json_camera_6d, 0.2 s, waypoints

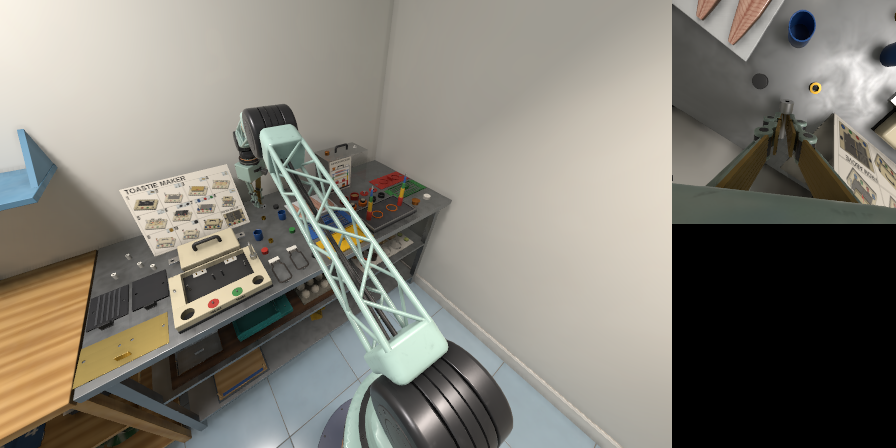R -419 -116 1207, -6 74 67, -43 58 -69, 10. Base. Camera 743, 0 -76 -64
{"arm": {"position": [-0.419, -0.116, 1.207], "rotation": [0.901, 0.331, -0.280, -0.429, 0.583, -0.690], "gripper": 0.010}, "base": [0.000, 0.000, 0.000]}

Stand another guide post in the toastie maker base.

{"arm": {"position": [-0.397, -0.104, 1.177], "rotation": [0.901, 0.327, -0.283, -0.428, 0.581, -0.692], "gripper": 0.000}, "base": [0.000, 0.000, 0.000]}
